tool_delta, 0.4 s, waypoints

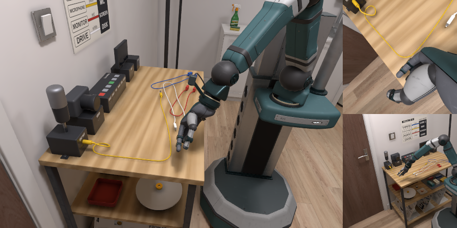R 52 424 475, -28 51 -81, -33 74 58, 19, tips 15 23 124, 16 70 125, 6 44 75. Base. Camera 525, 3 55 83, 100 -5 0

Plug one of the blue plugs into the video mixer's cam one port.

R500500500500500500500t500500500i500500500m500500500 B377500500
